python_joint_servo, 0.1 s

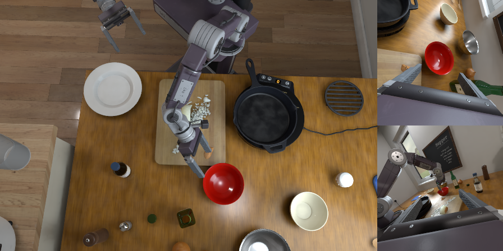R joints 23 34 131 78 89 27, 376 -45 281, 20 98 -7, 95 -21 -21, 110. L joints 16 43 90 -59 49 -27, 479 484 166, 3 68 -73, 78 44 44, 110. Torso joints 608. Camera 635 552 1224, -19 -19 -96, -73 69 1
right.servo_j([0.405, 0.593, 2.282, 1.357, 1.556, 0.474])
right.gripper.move(0.110)
left.servo_j([0.282, 0.747, 1.563, -1.025, 0.859, -0.476])
left.gripper.move(0.110)
torso.move(0.608)

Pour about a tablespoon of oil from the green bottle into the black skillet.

left.servo_j([0.259, 0.780, 1.581, -1.244, 0.805, -0.502])
